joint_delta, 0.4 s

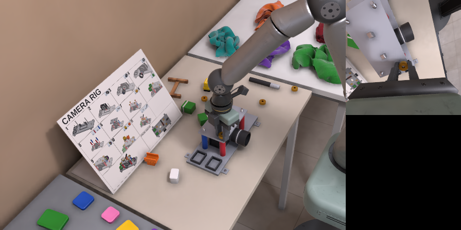R joints -11 19 9 121 -5 40 -48, 434 139 110, 0 0 -100, -95 31 0, 23. Torso joints 486. Base. Camera -24 941 1063, 47 -57 -68, -83 -55 -10

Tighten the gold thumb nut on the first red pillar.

R414498400499552500946477
